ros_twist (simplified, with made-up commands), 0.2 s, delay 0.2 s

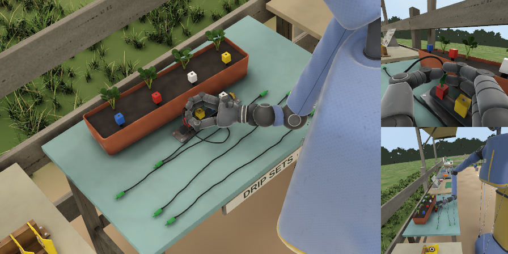R 752 -283 96, 91 41 0, 41 -91 2, 0, tips 0 -13 158, 15 5 160, -15 11 161. Base. Camera -219 844 1622, 44 -52 -73, -82 -56 -10

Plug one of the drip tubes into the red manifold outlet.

twist: {linear: {x: 0.008, y: -0.001, z: -0.008}, angular: {x: -0.02, y: -0.01, z: 0.00}}
gripper: {position: 0.000}
thumb: {thumb_x: 0.000, thumb_y: 0.000, thumb_z: 0.000}
index: {index_x: 0.000, index_y: 0.000, index_z: 0.000}
middle: {middle_x: 0.000, middle_y: 0.000, middle_z: 0.000}
cmd_vel: {linear: {x: 0.000, y: 0.000}, angular: {z: 0.00}}
